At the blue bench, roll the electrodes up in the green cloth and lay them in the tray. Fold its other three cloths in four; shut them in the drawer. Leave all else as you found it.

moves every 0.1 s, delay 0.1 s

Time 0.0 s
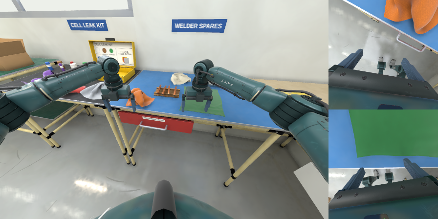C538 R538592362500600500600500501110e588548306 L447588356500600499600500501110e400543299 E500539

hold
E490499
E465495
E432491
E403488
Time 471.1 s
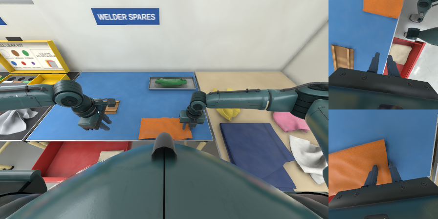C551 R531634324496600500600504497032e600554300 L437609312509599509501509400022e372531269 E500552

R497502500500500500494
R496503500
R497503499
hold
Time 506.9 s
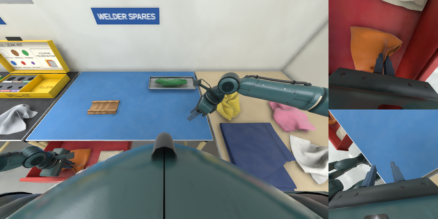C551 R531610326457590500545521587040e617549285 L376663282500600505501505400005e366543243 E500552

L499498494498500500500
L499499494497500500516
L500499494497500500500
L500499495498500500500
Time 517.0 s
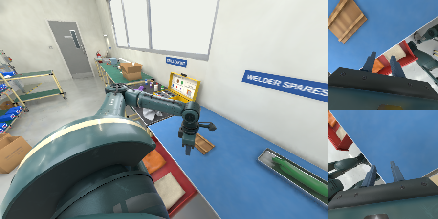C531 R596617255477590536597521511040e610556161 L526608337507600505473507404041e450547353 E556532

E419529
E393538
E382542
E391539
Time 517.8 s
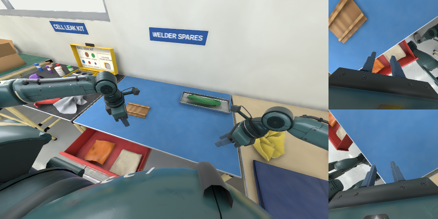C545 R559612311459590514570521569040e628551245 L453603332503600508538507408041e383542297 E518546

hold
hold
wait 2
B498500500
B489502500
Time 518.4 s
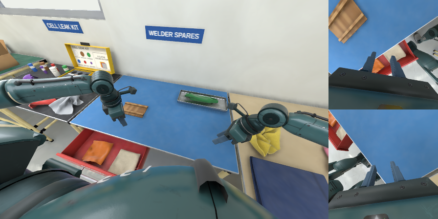C545 R558612312459590513569521570040e628551247 L452603331502600509539507408041e383542295 E517546

B474504500
B460507500
B449509500
L499499499 B443510500
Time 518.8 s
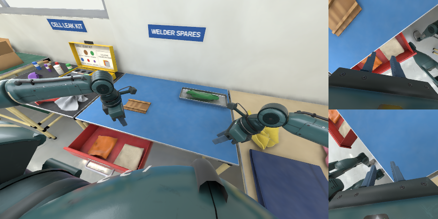C545 R557612312459590513569521570040e629551250 L452603331502600508539507408041e384542298 E517546

B442509500
B445509500
R500500500 B452508500
B464506500
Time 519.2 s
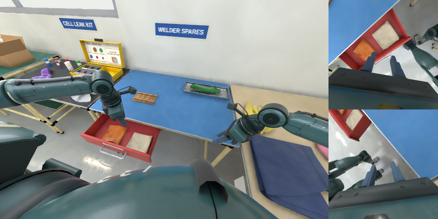C545 R558611312459590513569521570040e629551250 L452603331502600509539507408041e384542298 E517546

B478504500
hold
hold
B502501500
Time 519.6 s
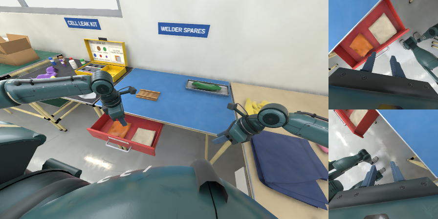C545 R558611312459590513569521570040e628551247 L452603331502600509539507408041e383542295 E517546

B500503500
B499505500
B499507500
B500508500
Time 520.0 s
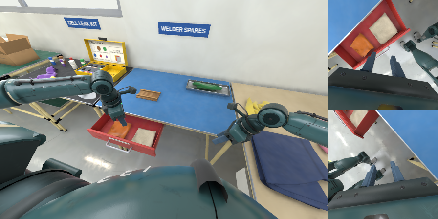C545 R557611312459590513569521570040e628551247 L452603331502600509539507408041e383542295 E517546

L500500500 B500509500
B500510500
B500511500
B500512500
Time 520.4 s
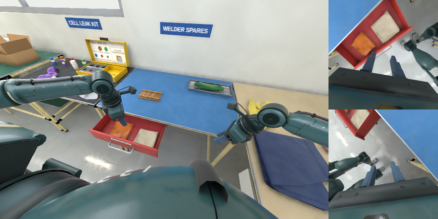C545 R557612312459590513569521570040e628551247 L452603331502600509539507408041e383542295 E517546

B500513500
B500515500
B500516500
B500518500
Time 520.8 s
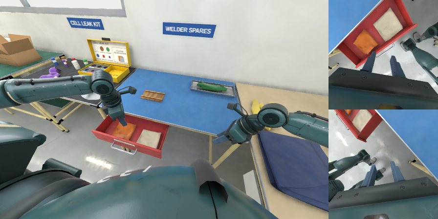C545 R557612312459590513569521570040e628551247 L452603331502600509539507408041e383541295 E517546

B500519500
B500520500
B500520500
B500522500
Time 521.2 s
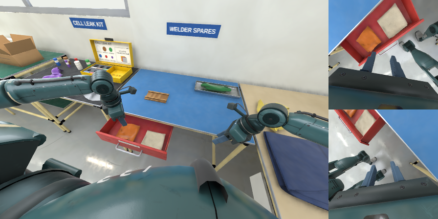C545 R557612312459590513569521570040e628551247 L452603331502600509539507408041e382541295 E517546

B500523500
B500524500
B500525500
B500526500
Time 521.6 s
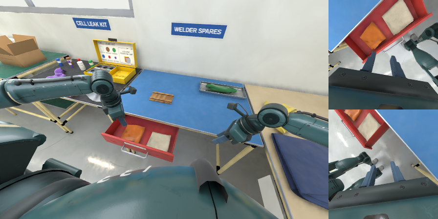C545 R557612312459590513569521570040e629551247 L452603331502600509539507408041e384541295 E517546

B500528500
B500529500
B500529500
B500530500
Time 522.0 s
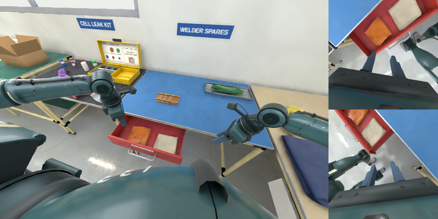C545 R558611312459590513569521570040e628551247 L452603331502600508539507408041e383541295 E517546

B500531500
B500532500
B500533500
B500534500
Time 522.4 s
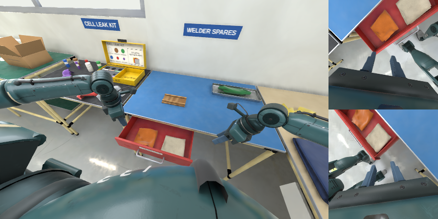C545 R557612312459590513569521570040e629551247 L452603331502600509539507408041e384541295 E517546

B500535500
B500535500
B500536500
B500537500
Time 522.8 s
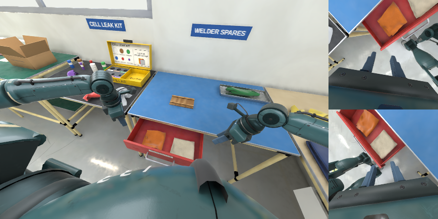C545 R557612312459590513569521570040e628551247 L452603331502600509539507408041e382541295 E517546

B500537500
B500538500
B500538500
B500539500
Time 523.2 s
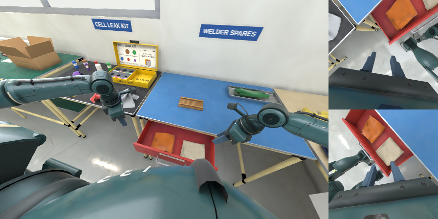C545 R557612312459590513569521570040e630551247 L452603331502600509539507408041e384541295 E517546

B500539500
B500540500
B500540500
B500541500
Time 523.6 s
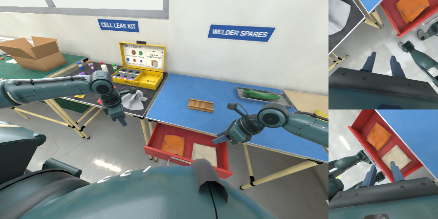C545 R557612312459590513569521570040e630551247 L452603331502600509539507408041e385541295 E517546

B500541500
B500541500
B500541500
B500541500
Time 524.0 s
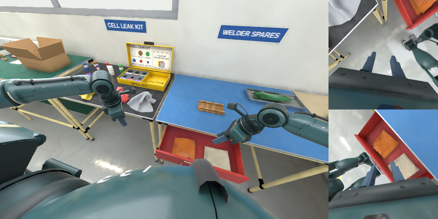C545 R557612312459590513569521570040e628551247 L452603331502600508539507408041e383541295 E517546

B500542500
B500542500
B500542500
B500543500
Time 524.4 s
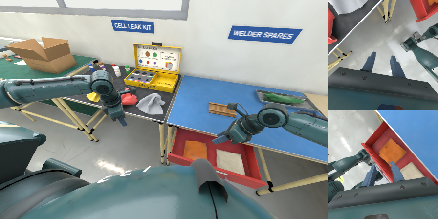C545 R557612312459590513569521570040e630551247 L452603331502600508539507408041e385541295 E517546

B500543500
B500542500
B500542500
B500542500
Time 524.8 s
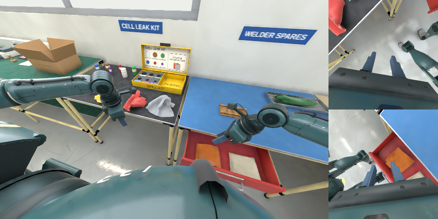C545 R558611312459590513569521570040e630551247 L452603331502600508539507408041e385541295 E517546

B500542500
B500541500
B500542500
B500542500
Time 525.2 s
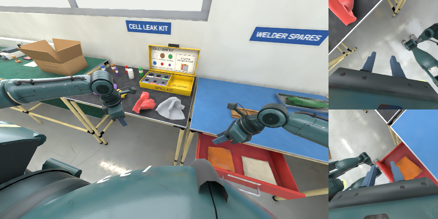C545 R557612312459590513569521570040e630551247 L452603331502600509539507408041e385541295 E517546

B500541500
B500540500
B500540500
B500540500
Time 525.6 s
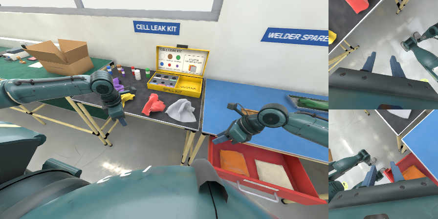C545 R557612312459590513569521570040e627551247 L452603331502600509539507408041e382541295 E517546

B500539500
B500538500
B500538500
B500538500
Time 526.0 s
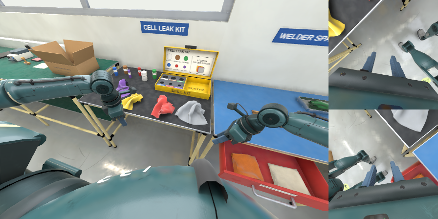C545 R557612312459590513569521570040e629551247 L452603331502600509539507408041e384541295 E517546

B500537500
B500536500
B500536500
B500535500
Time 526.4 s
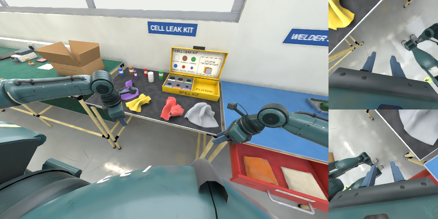C545 R557612312459590513569521570040e629551247 L452603331502600509539507408041e384541295 E517546

B500534500
B500533500
B500532500
B500532500
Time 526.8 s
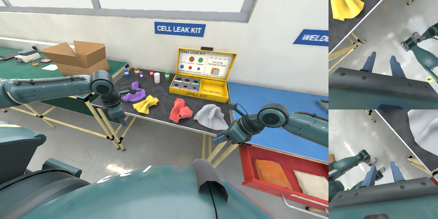C545 R557612312459590513569521570040e629551247 L452603331502600509539507408041e384541295 E517546

B500531500
B500530500
B500529500
B500528500
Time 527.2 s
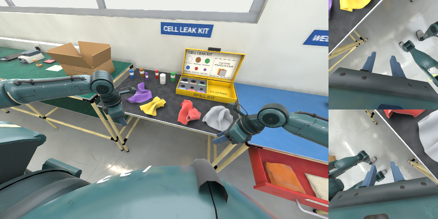C545 R557612312459590513569521570040e629551247 L452603331502600508539507408041e384541295 E517546

B500527500
B500526500
B500524500
B500523500
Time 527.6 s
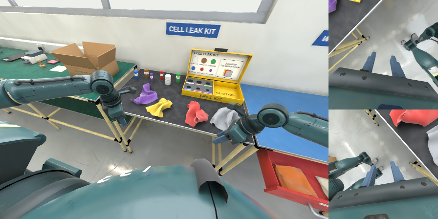C545 R557612312459590513569521570040e629551247 L452603331502600508539507408041e384541295 E517546

B500523500
B500522500
B500521500
B500519500
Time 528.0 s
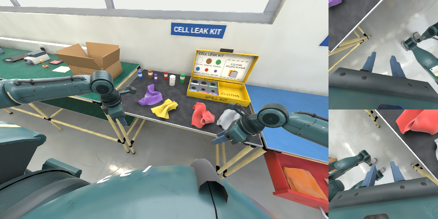C545 R558611312459590513569521570040e629551247 L452603331502600508539507408041e384541295 E517546

B500518500
B500516500
B500515500
B500514500
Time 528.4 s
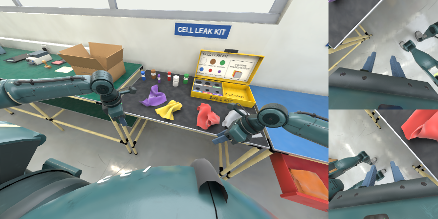C545 R557612312459590513569521570040e628551247 L452603331502600508539507408041e383541295 E517546

B500513500
B500512500
B500511500
B500510500
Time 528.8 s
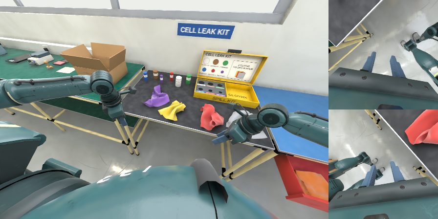C545 R557612312459590513569521570040e628551247 L452603331502600508539507408041e383541295 E517546

B500508500
B500507500
B500505500
B500504500
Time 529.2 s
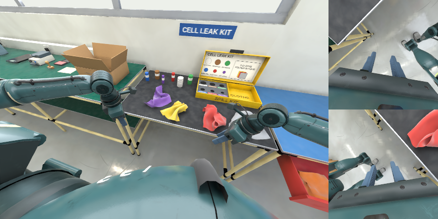C545 R557612312459590513569521570040e628551247 L452603331502600509539507408041e383541295 E517546

B500503500
hold
hold
hold
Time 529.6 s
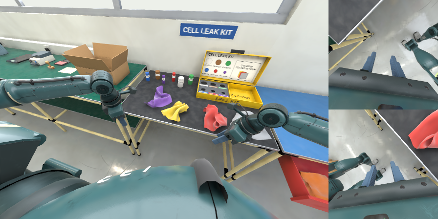C545 R557612312459590513569521570040e628551247 L452603331502600508539507408041e383541295 E517546

L500500510500503499500
L499500521501506497497
L500502532501510495500
L500503539502513493500
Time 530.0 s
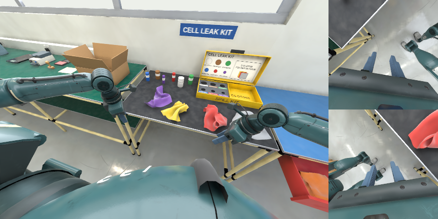C545 R557612312459590513569521570040e628551247 L451603337506599509534506406038e383542296 E517546

L501504543502514492500
L501504544502514493500
L502505542502514493500
L502506540503514493496
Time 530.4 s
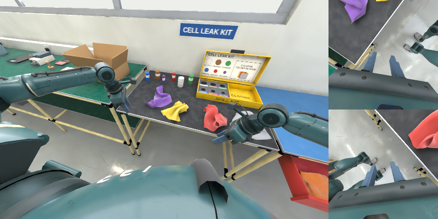C545 R557612312459590513569521570040e628551247 L452605355518598508514505401038e386543300 E517546

L503507539503513492500
L504507538503513492500e517504518
L505509538504513492500
L505510537505513492500
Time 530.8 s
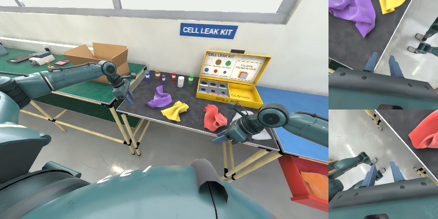C545 R557611312459590513569521570040e628550247 L453608372531595507496508400034e392545307 E517546

L505514535504513492500
L506514534504512492496
L506515530504511492500
L505514525504510493500
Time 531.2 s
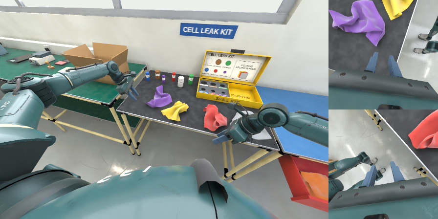C545 R557611312459590513569521570040e628550247 L455613387544590505479516403030e402550315 E517546

L504511519503508495500
L503507513502505497500
L502504506
hold
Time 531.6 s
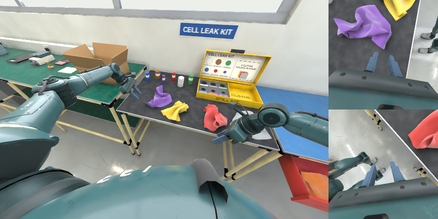C545 R557611312459590513569521570040e628550247 L457617394550586503471521407030e413555320 E517546

hold
L499500500500500500500
hold
hold
L504501499501500502500
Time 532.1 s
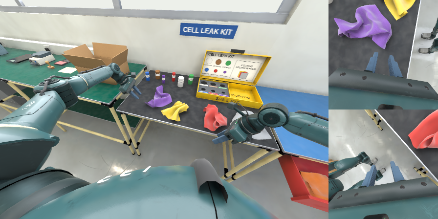C545 R557611312459590513569521570040e628550247 L457618394550586503470521407030e414556320 E517546

L508502498502500505500
L511503496504499509500
L512506495505499511497
L511508496505499512500e500492501
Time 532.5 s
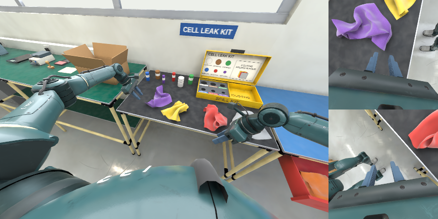C545 R557611312459590513569521570040e628550247 L460619393542591507469521407030e412554320 E517546

L510510497505499512500
L508511498505499512500
L506513498505499511500
L504513500504499509500
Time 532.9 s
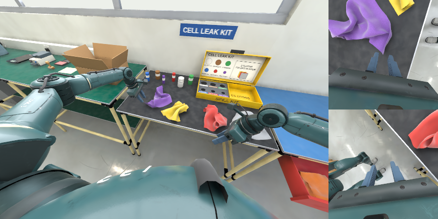C545 R557612312459590513569521570040e628551247 L464623392527595514467522408027e414553321 E517546

L504515500502499506500
L503516501
L502516503
L502513503
